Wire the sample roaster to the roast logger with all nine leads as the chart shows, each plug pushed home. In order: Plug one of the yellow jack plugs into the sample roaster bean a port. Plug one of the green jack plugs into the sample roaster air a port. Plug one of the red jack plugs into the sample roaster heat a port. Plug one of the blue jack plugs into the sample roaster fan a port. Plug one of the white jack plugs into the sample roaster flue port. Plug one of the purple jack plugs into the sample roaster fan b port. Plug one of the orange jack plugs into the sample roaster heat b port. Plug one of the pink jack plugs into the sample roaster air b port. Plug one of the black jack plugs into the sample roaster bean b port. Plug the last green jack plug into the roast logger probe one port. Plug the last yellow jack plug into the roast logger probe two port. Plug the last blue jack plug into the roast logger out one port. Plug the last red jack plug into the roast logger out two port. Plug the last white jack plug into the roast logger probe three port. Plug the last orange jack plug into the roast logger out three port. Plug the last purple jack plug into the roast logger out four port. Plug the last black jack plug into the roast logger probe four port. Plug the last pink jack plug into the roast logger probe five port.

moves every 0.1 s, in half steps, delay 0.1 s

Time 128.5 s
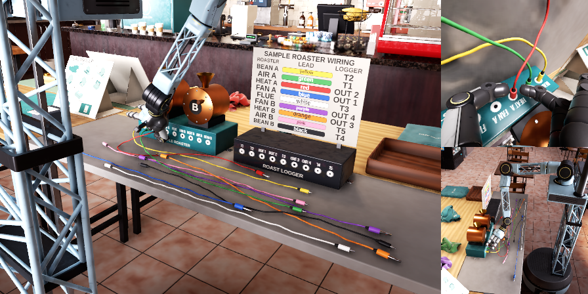C521 R435637639481572567431442543018t500478658i530624658m500520660r470623658e500486571

R503462441500502500500e524468484
R523468423499508497500t500501500r500502498e531474475
R547480409496518495500e535480469
R564486396492528493500e537482466
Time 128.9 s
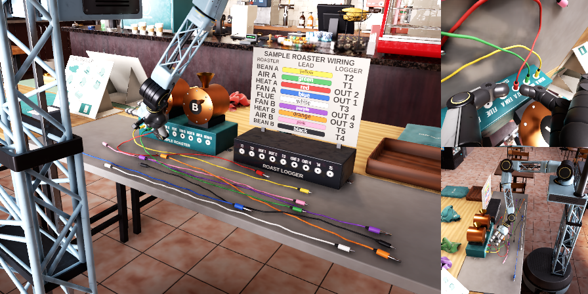C521 R438630626485572567431443545017t500479658i530625657m500519660r470623659e505480568

R569486388491534492500r500503497e535486465
R572486383490540489500e530490469
R574486381487546490500e526494471
R574488381486550489500e526498471
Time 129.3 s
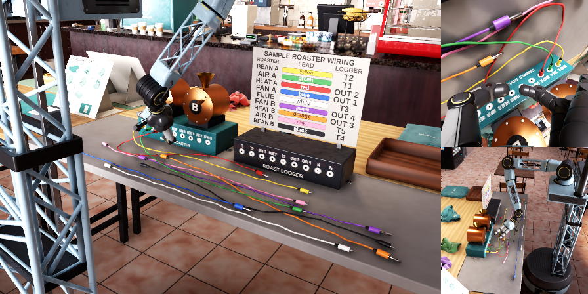C521 R452626604504577564442450564017t500479658i530625657m500519660r470622659e512476561

R574488381483552490500e528504465
R573490383482554491500e530504462
R574494384481556493500e533504457
R576496385480558495500e534504451
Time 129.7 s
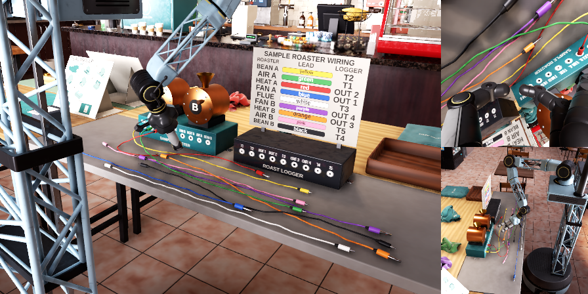C521 R467624580528583549467461586017t500479658i530625657m500519660r470622659e518476553

R577498383479558497500e539498442
R577498383479558499500e540490438
R577502383481556500500e543488428
R576504385480554502500e541484424
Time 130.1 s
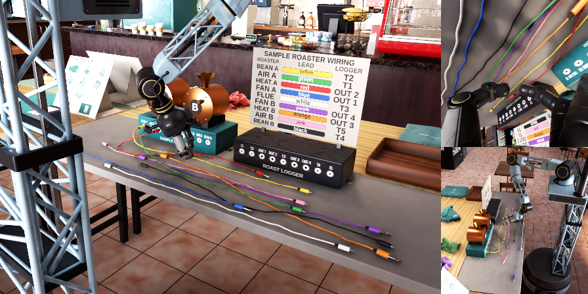C521 R482624556543587523503473596017t500479658i530625657m500519660r470622659e526475541

R577506383481552505500e540476417
R579506384483548506500e541470408
R579506384487544506500e539468404
R575508391489536507500e529468412
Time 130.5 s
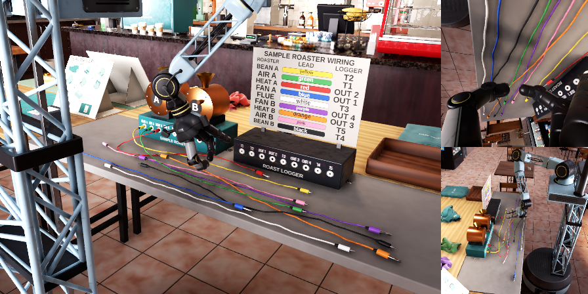C521 R496624535544590501532483593017t500479658i530625657m500519660r470622659e535471524

R566504405491530507500e522468420
R550504425492520505500e515476439
R534502448496514502500e511484455
R518500474
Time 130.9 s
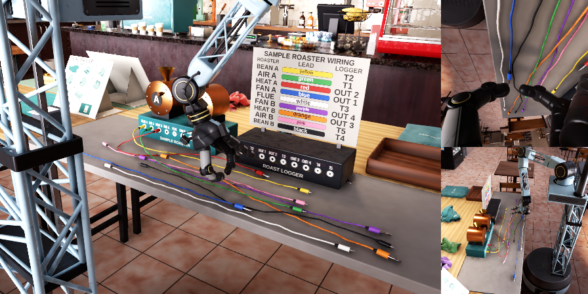C521 R509626514539591486552491585017t500479658i530625657m500519660r470622659e540465507

hold
hold
hold
hold
R508516495
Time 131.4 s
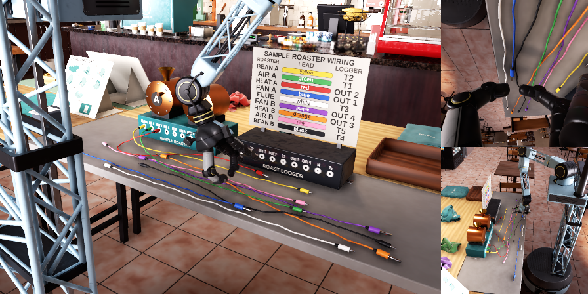C521 R511626512539591485554491584017t500479658i530625657m500519660r470622659e541463504

R517536491
R525558485499498502500e504546489
R529570482499496502500e503554483
R529570482e500556488
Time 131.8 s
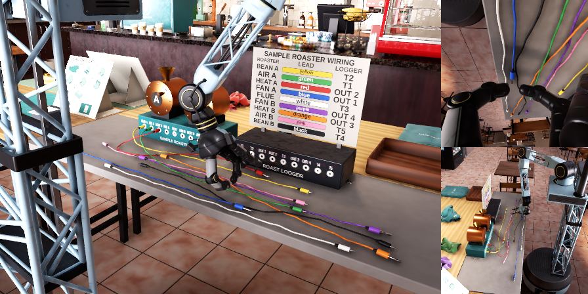C521 R513632510538591484554492584017t500479658i530625657m500519660r470622659e541468504

R522562487e499552490
R513542494e499534495
R506528494e499526495
R504510498e500512493
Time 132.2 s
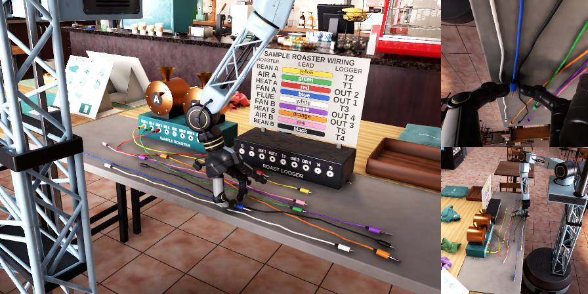C521 R518645507538591484553492584017t500479658i530625657m500519660r470622659e541478502

Re500504496
hold
hold
hold
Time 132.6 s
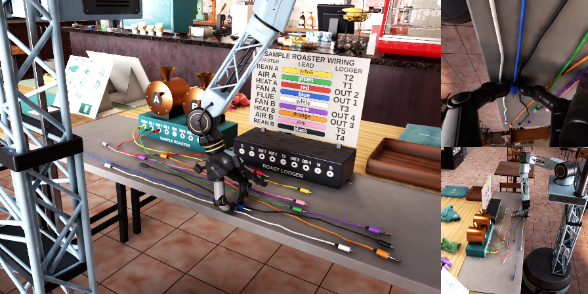C521 R519646507538591485553492585017t500479657i530625657m500519660r470622659e541479501

R500500500t500503500m500497500r500502498
Rt500504500m500495500
Rt500504500m500495500
Rt500504500m500495500r500503497
Rt500503500m500495500
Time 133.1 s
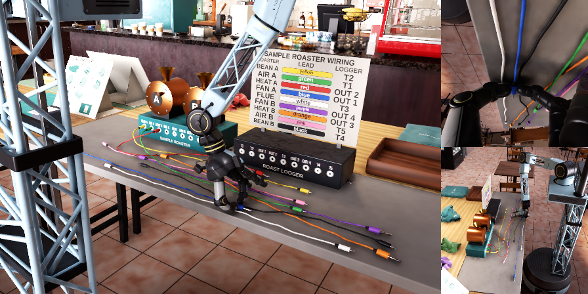C521 R519646507538591485553492585009t500483657i530625657m500514660r470621660e541479501

Rt500499500m500499499
Rt500503498i500498502m500492496r500502498
R500502500t500508496i500494505m500486492r500498501
Rt500509495i500492506m500485492r500495504
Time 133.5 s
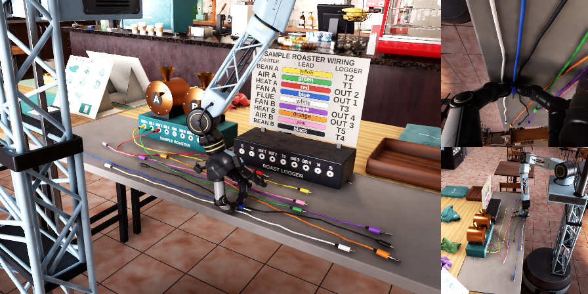C521 R519646507538591485553492585007t500483658i530624658m500513660r470620661e541479501

Ri500492506r500495504
Rt500510494i500492506m500484491r500496503
Rt500511494i500492506m500483490r500497502
Rm500482490r500498502
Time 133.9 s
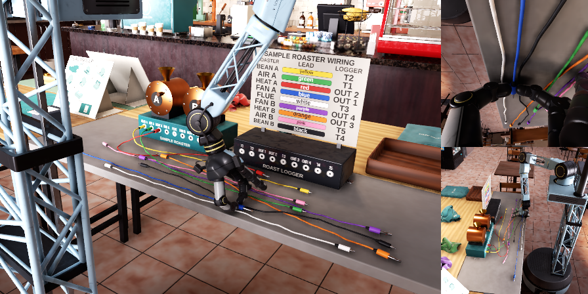C521 R519646507539591485553491584007t500483658i530619662m500513660r470611668e541479501

hold
Rt500512493i500492506r500499500
Rm500482489r500498501
Rr500495503
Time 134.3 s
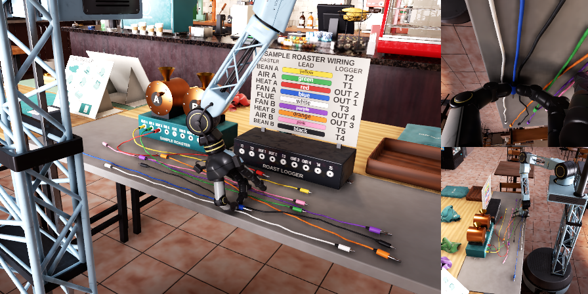C521 R519646507539591486553491584007t500483658i530618663m500512661r470608670e541479500

R499500497r500494503
R502482497498500499500
R509464493i500492506r500496502
R529452482501500498500t500511494i500492505m500484490r500495502e507448472
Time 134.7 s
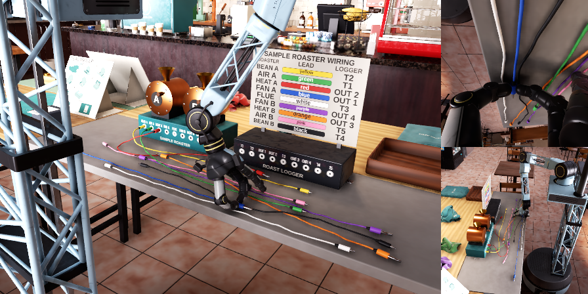C521 R519644507539591486553490585007t500483658i530613667m500512661r470602673e541478500

R550454467505502496500t500508496i500492505m500489494r500494503
R569470455508502495500t500507497i500492505m500490495
R578486451510502494500t500506497i500492505m500491495r500496502e508466423
R580498452510500494500i500494503e506480420
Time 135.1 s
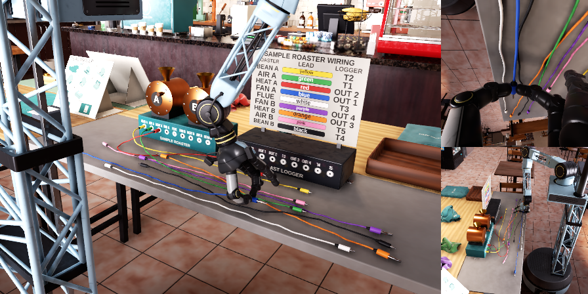C521 R529636501541590489553486584006t500483659i530604672m500512661r470596676e543468492

R580498448510500494500t500507496m500490494r500499500e504482416
R579504449509500493500t500506497m500491495e501494421
R575510452509502493500t500507496i500497501m500489494e499500427
R559528463t500506497i500497501m500491495e499520443
